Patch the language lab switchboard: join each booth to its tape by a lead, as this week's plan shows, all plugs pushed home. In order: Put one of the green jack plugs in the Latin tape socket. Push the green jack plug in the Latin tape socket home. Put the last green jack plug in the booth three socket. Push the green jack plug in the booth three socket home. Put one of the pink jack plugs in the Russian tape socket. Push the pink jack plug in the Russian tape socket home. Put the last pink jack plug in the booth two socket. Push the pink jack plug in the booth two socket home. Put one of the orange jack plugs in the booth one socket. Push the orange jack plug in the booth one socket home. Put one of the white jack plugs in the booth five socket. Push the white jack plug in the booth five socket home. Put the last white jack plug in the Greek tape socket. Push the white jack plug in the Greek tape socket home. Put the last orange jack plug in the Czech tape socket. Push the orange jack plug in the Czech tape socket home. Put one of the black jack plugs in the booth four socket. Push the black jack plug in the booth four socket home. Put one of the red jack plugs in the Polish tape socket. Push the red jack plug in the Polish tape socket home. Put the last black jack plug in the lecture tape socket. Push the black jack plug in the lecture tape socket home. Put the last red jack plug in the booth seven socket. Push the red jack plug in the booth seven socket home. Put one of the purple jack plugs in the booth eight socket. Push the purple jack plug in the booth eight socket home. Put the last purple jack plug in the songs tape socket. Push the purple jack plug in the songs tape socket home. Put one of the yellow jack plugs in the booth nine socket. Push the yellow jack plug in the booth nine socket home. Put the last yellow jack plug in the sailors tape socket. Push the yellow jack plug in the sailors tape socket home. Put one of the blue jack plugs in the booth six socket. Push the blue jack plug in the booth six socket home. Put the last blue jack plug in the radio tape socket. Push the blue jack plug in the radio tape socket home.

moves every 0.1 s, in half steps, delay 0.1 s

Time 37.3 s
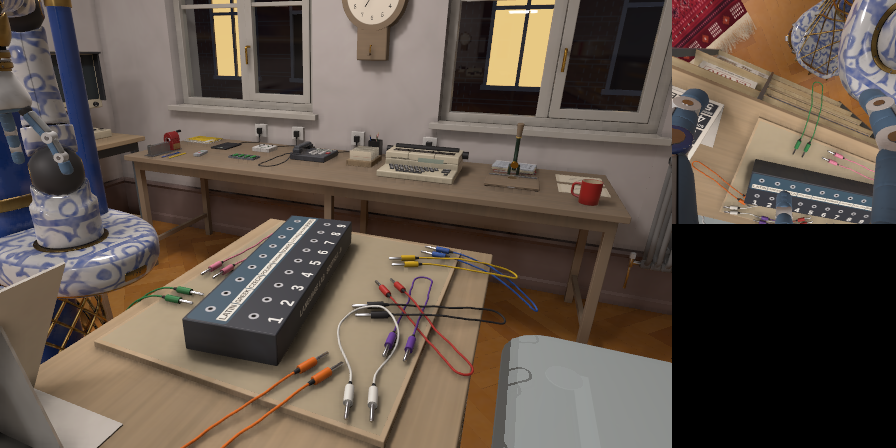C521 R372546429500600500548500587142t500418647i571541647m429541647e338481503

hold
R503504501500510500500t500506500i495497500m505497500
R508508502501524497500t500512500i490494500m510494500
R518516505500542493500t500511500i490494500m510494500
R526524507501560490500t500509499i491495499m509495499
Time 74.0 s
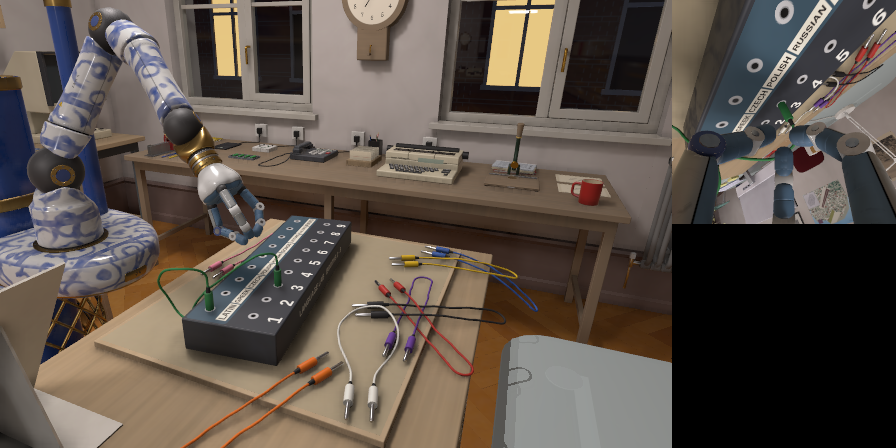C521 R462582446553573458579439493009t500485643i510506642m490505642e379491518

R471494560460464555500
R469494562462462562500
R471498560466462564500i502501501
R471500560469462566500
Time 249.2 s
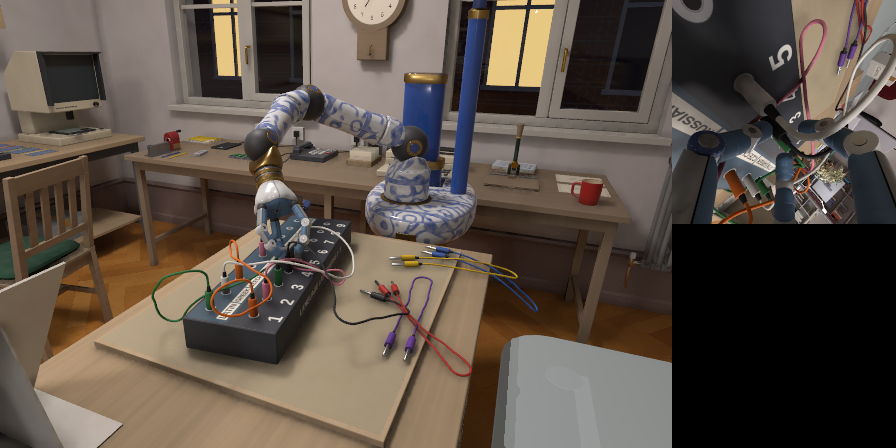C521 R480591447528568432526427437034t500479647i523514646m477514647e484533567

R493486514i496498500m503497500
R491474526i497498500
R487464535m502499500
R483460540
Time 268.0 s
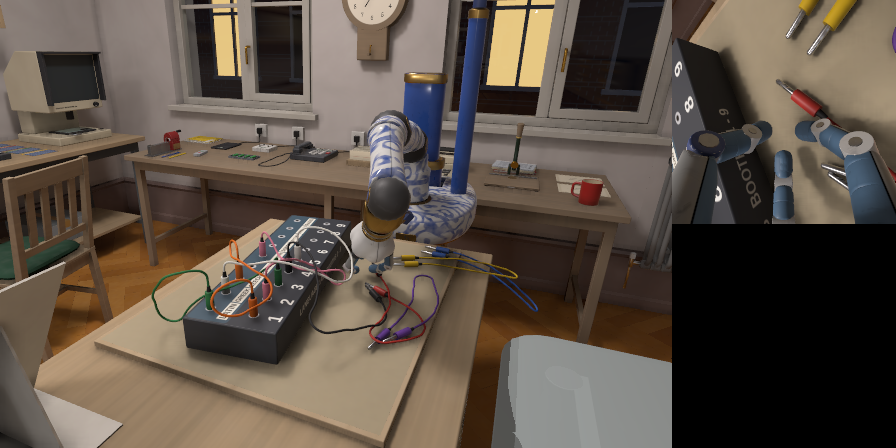C521 R519608467490579561513562422026t500479647i518510647m482510647e535543508

R522500512
R524500515
R524500515
R526500514
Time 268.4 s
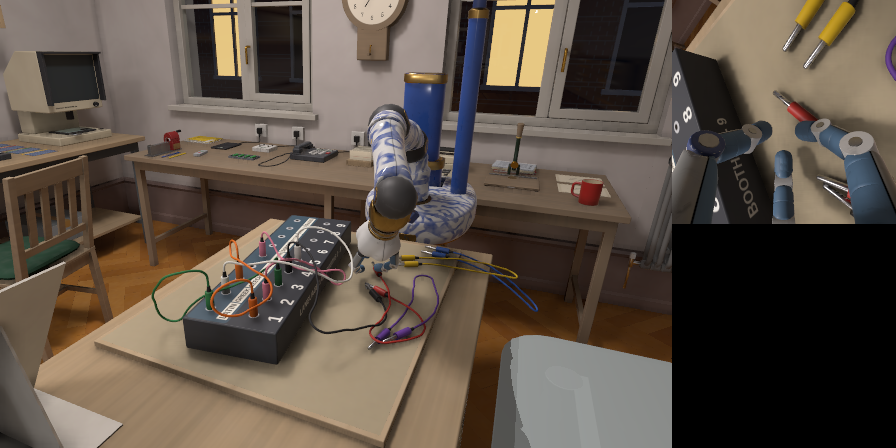C521 R523608469490579561513562422026t500479647i518510647m482510647e534539510

R525502512
R516508509
R505514504
R500516500
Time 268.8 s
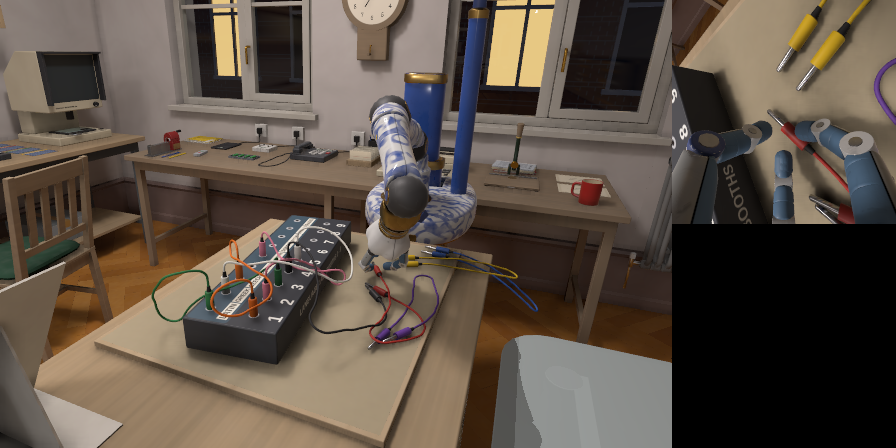C521 R528609472490579561513562422026t500479647i518510647m482510647e534535511

R499514498
R500512500500498500500
R500510500
R498506501500500500500
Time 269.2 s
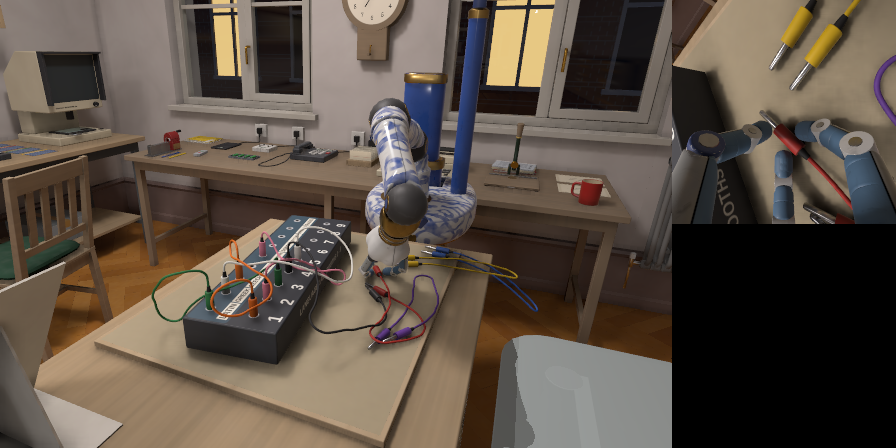C521 R528612472490579561513562422025t500479647i518510646m482510647e534536511

hold
Ri501502501m500503501
Ri500503501m500503501
Ri491496501m510497501
Ri485493495m515493495
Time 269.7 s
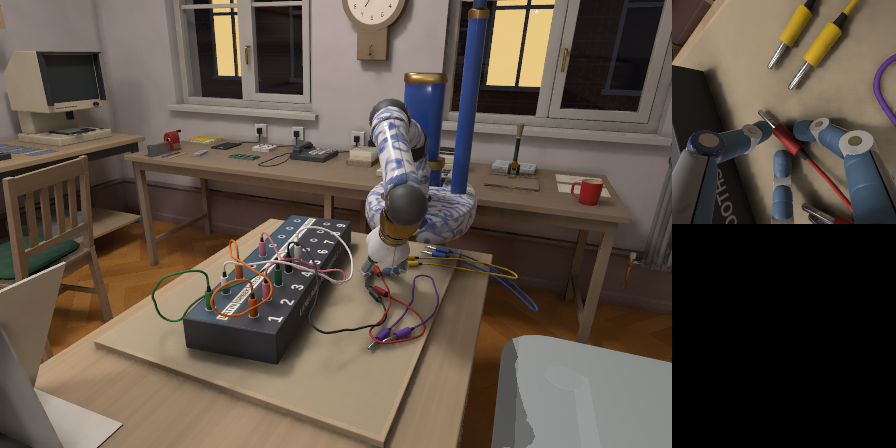C521 R528612471490579561513562422023t500479647i517508646m483508647e534537511

hold
Ri491499496m508499496
Rm508502498
hold
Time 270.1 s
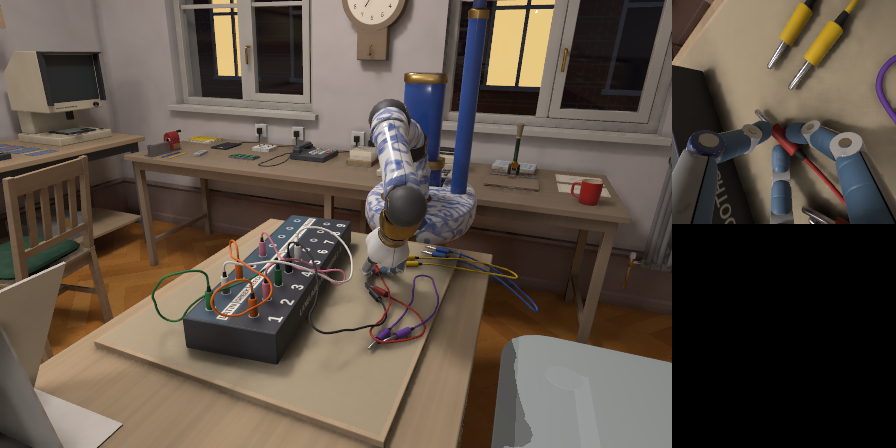C521 R528613472490579561513562422016t500479647i512504646m487504646e534537511

hold
hold
hold
hold
R500492500
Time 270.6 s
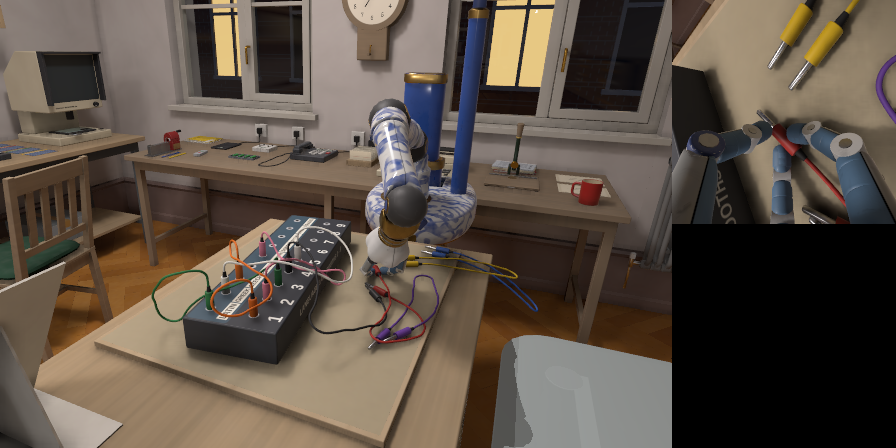C521 R528612472490579561513562422016t500479647i512505646m487505646e534537511

R500482500
R497468499497500499500
R494454499496500498500
R487436499492500496500
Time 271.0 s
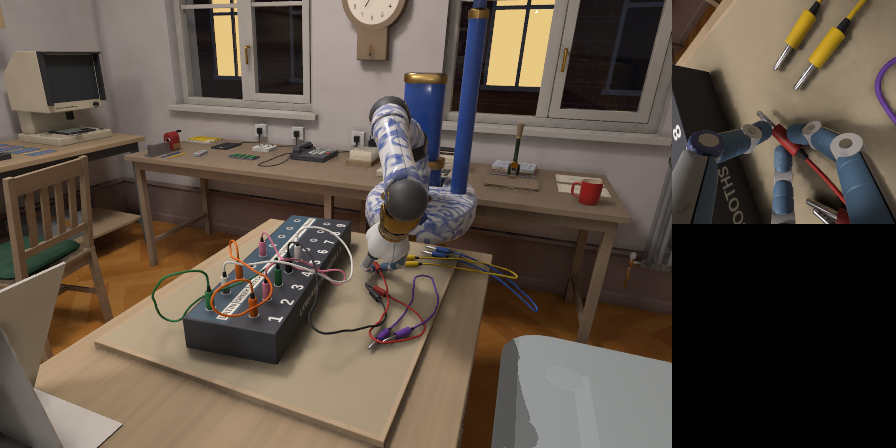C521 R527609471490579560514561422016t500479647i512505646m487506647e534535512

R481426496487500494500
R475418495483500492500
R472414494480498492500
R471412496480498492500
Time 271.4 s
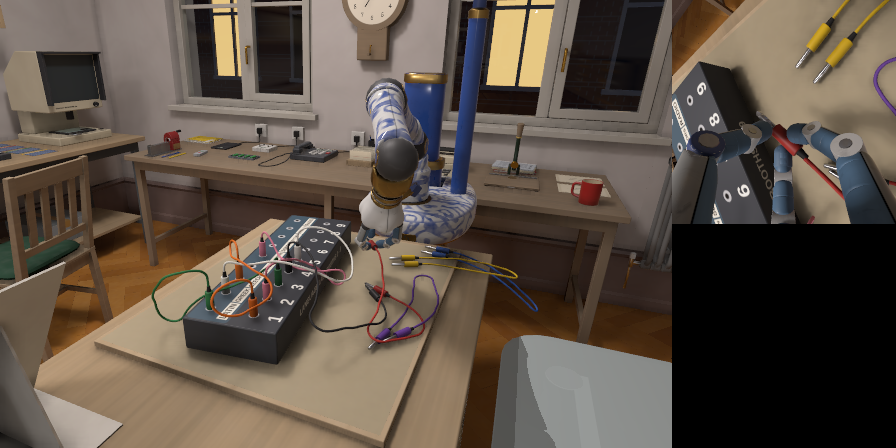C521 R523591470494586551517551416016t500479647i512505646m487506647e531521520

R469412494480498492500
R463416491474498491500e476462540
R453424491466498489500
R435438488453498483500
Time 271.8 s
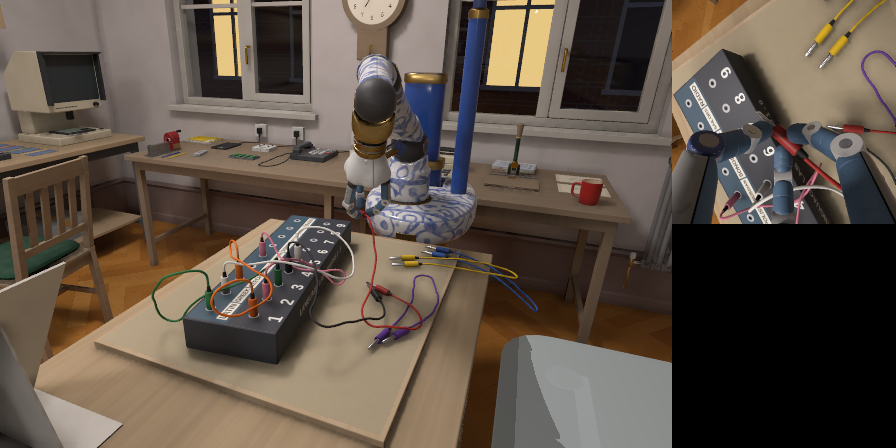C521 R516573468499594534521533408016t500479647i512505646m487506647e526512529

R420450484441496479500
R406462481433494479500
R400470480429494480500
R399480478433496482500
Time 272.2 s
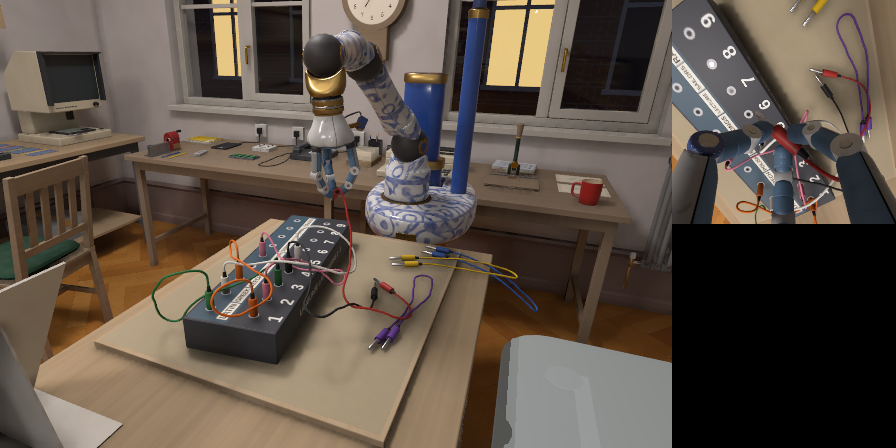C521 R501564464511599497526494404016t500479647i512505646m487506647e518505543

R399490478440496485500
R400500475445498486500
R402506476449498488500
R408512477451498492500
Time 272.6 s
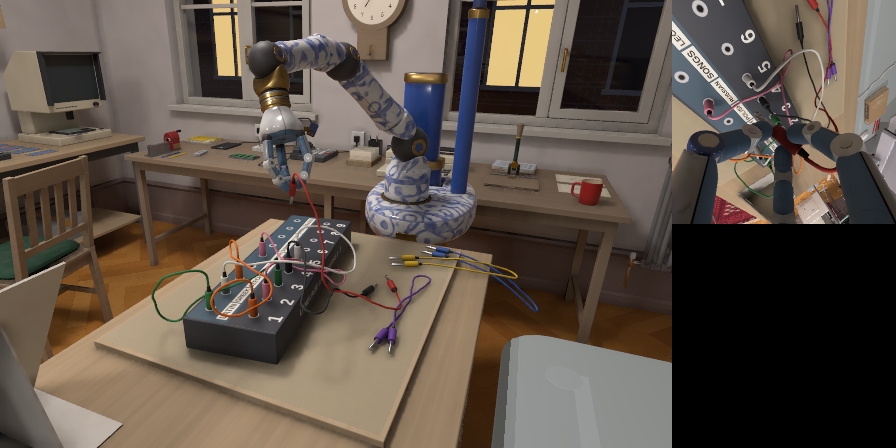C521 R477560457524584451525446420016t500479647i512505646m487507647e501511559

R416520479454500492500
R437536484464500493500e443566526
R460552491475500495500e453560524
R485568496484500498500
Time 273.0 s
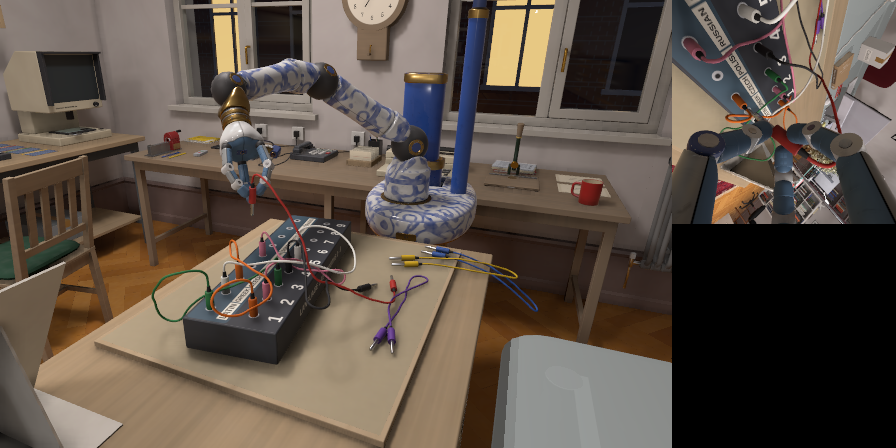C521 R462564453528566430522425438017t500479647i512505646m487507647e491521563

R500578500490500499500
R507574503494500499500
R507562503
R504542502497502499500
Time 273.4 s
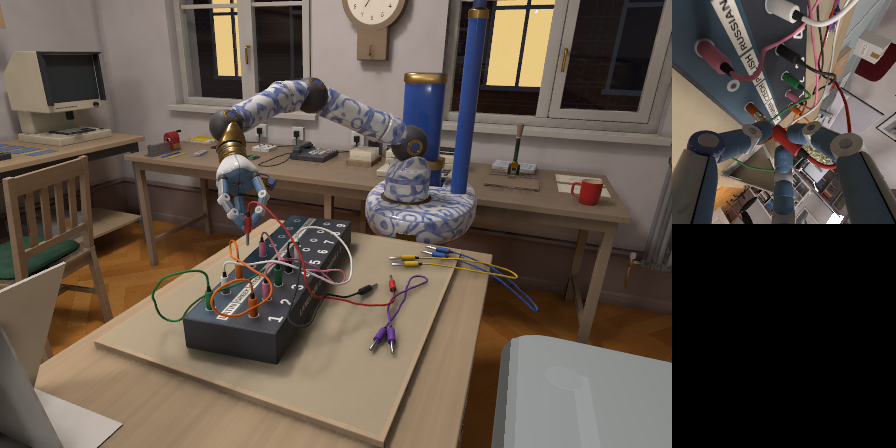C521 R461579452529560425522420444017t500479647i512505646m487507647e485529567

R501524502
R501508502500500500500
hold
hold
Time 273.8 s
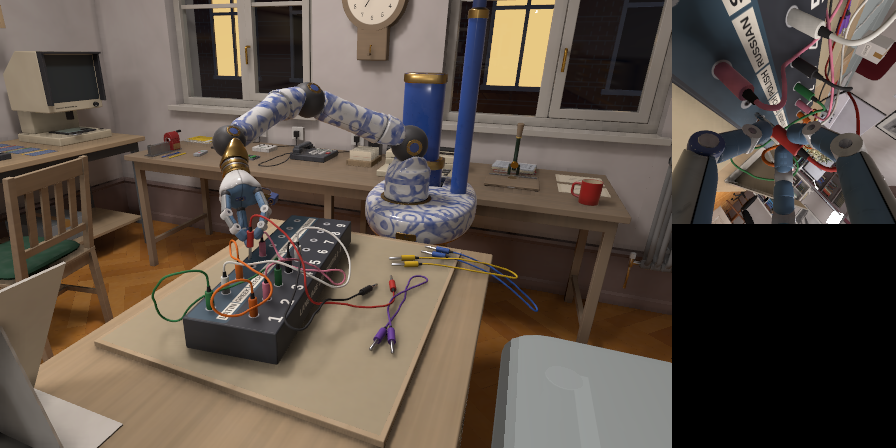C521 R461585452529559424521419445017t500479647i512505646m487507647e484532569

R500500500
hold
R498506501499500496500
R498512501499500491500
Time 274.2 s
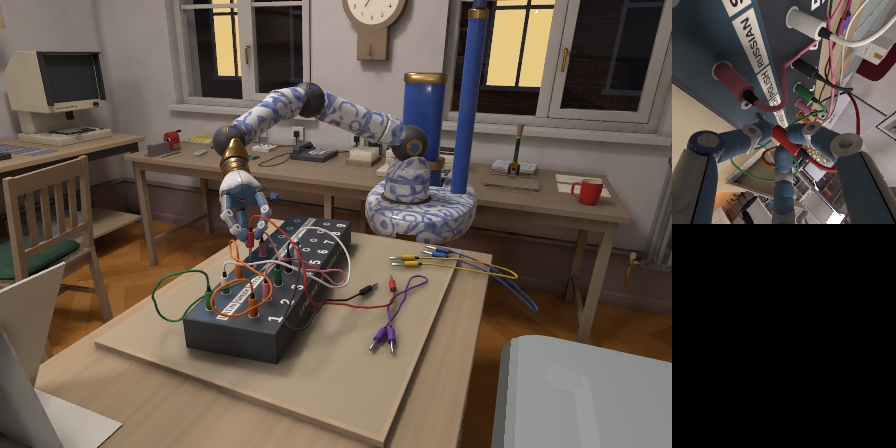C521 R461586452529558424520419445017t500479647i512505646m487507647e483533569

R497514502499500491500
R499512503497500492500
R499510503
R499508503
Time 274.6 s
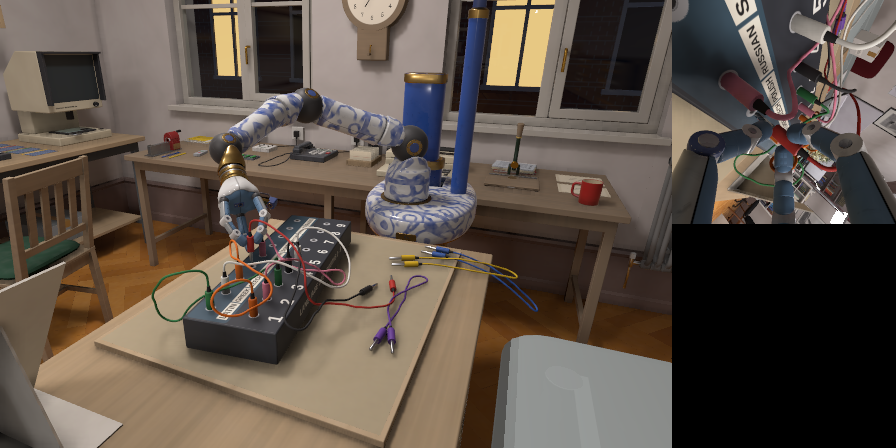C521 R461588453532556423516417446017t500479647i512505646m487507647e482536569

R500508500
R500506500
R500506500
R501506502
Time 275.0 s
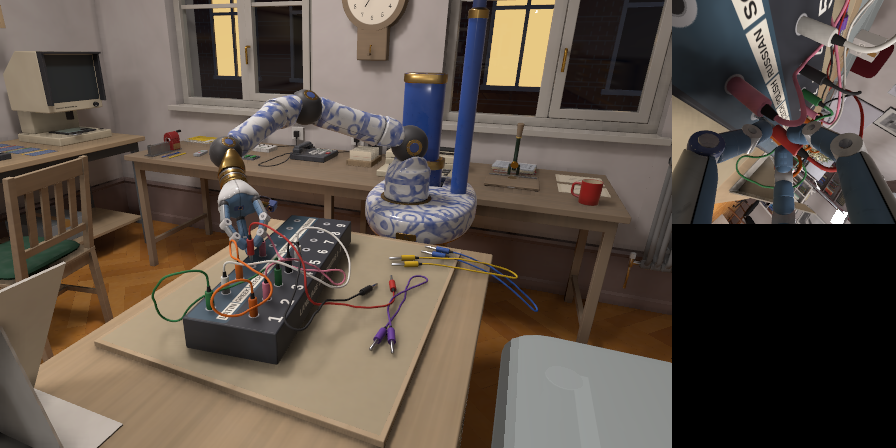C521 R461590453532556423516417446017t500479647i512505646m487507647e482537569

hold
hold
hold
R500504500503500498500
R499506498506500498500
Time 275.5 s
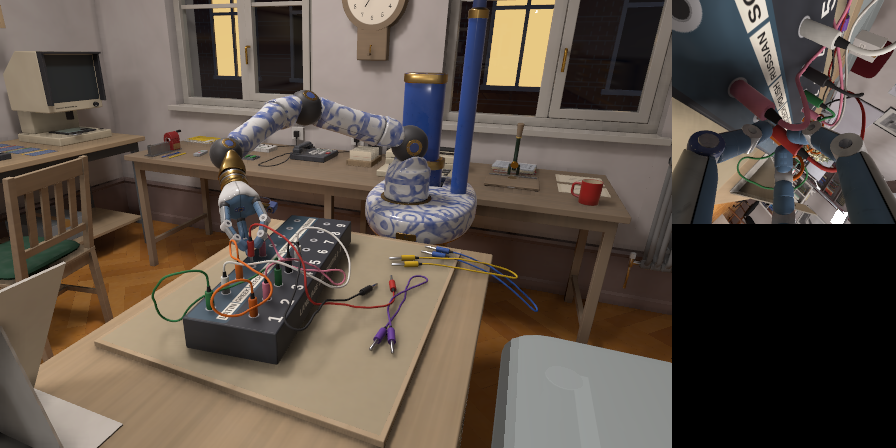C521 R461590453532556424515417446017t500479647i512505646m487507647e481537569

R501508497508498502500
R500510500508498504500
R498514501507500503500
R500514500506500501500
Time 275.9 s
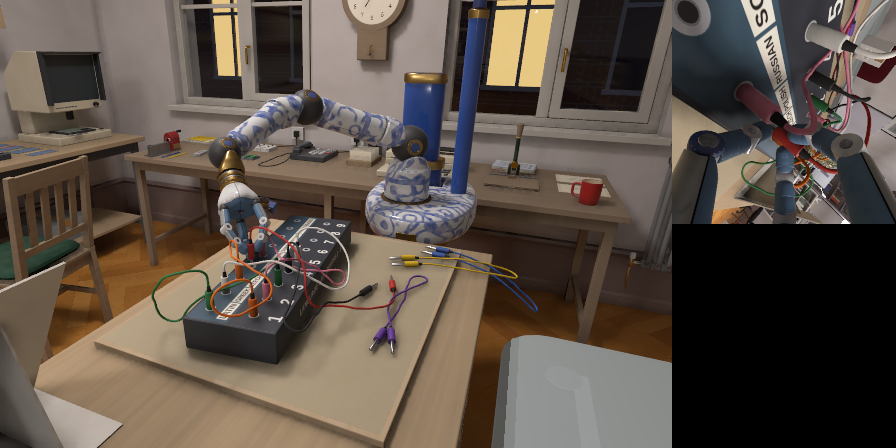C521 R461593453532560427517421442018t500479647i512506646m487509647e482537566

hold
R500504500
hold
hold
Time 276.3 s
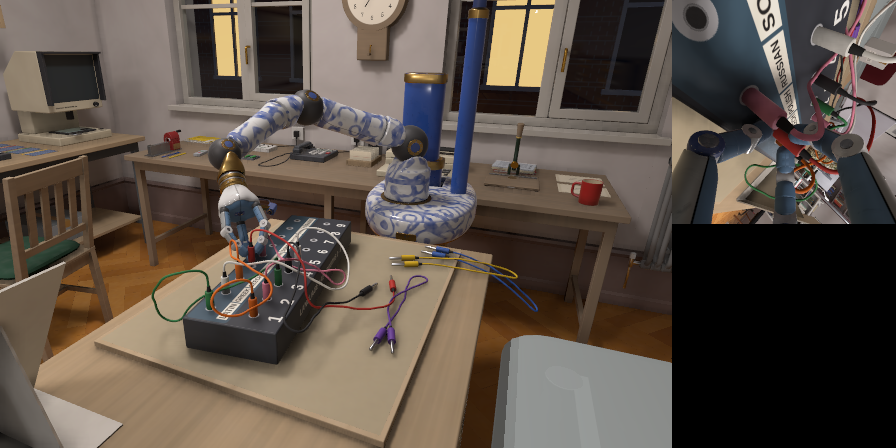C521 R461594453533561428517421441018t500479647i512506646m488509647e483537565

Rt500495500i508505500m494504500
Ri509505499m490506500
Ri509505498m490505499
Rt500494500i508504499m494503500
Rt500491501i502501501m501499501
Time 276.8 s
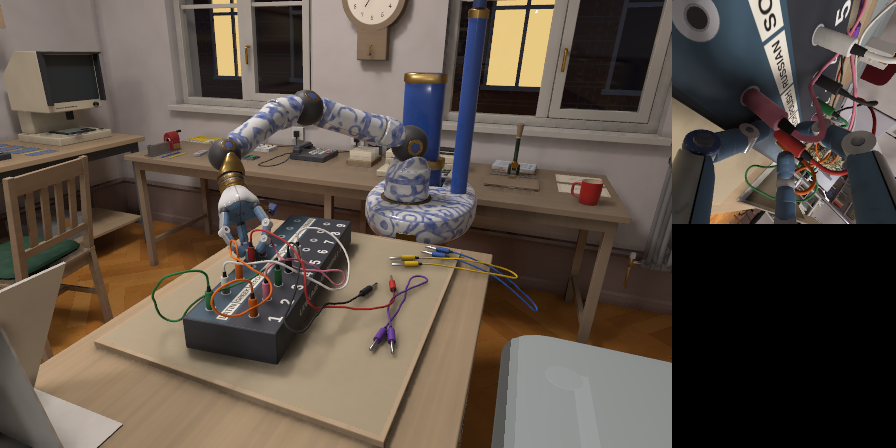C521 R461594453532561428517421440030t500477646i519511645m480513647e483537565

Rt500489501m504498501
Rt500488502i498499501
Rt500487503
Rt500488504
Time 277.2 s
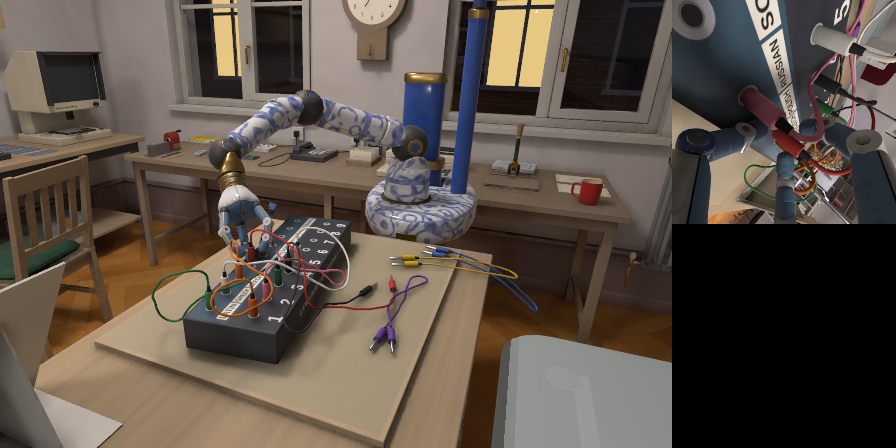C521 R461594453532561428517421441032t500474645i521512646m482512648e483537565

Rt500488505
Rt500489506
hold
R498504501501500502500t500490504
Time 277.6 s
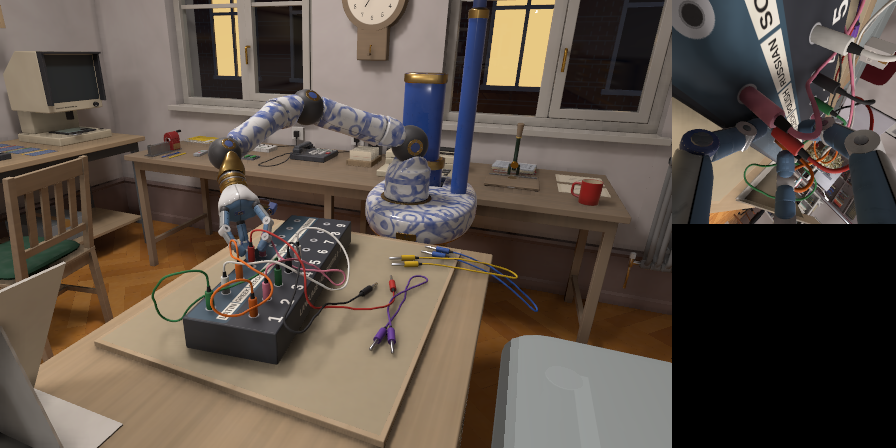C521 R461593453532561428517421441031t500474648i521511646m482512648e483537565

R499494498503500505500t500490502
R499482496507498510500t500490500
R499476496506496513500t500493497
R502472496506496513500t500501495
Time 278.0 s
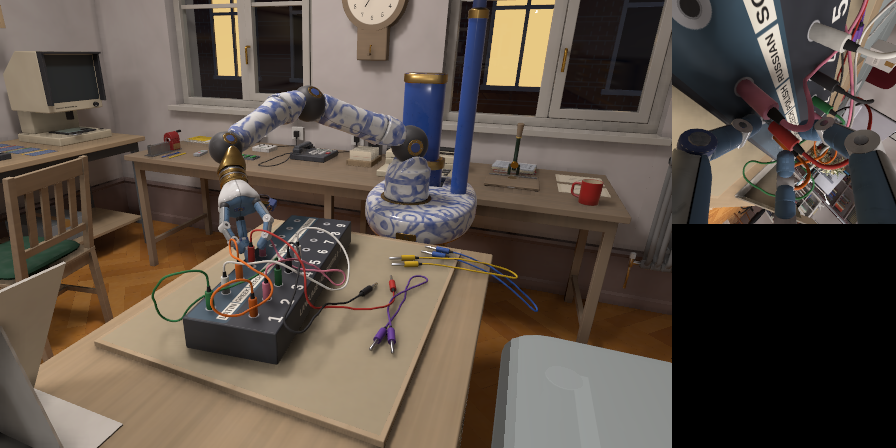C521 R461590452529566431523425438037t500465648i521511646m482512648e485533564

R503482498t500506498i499500501m499500500
Rt500507500m499499499
Rm498499499
R500500500
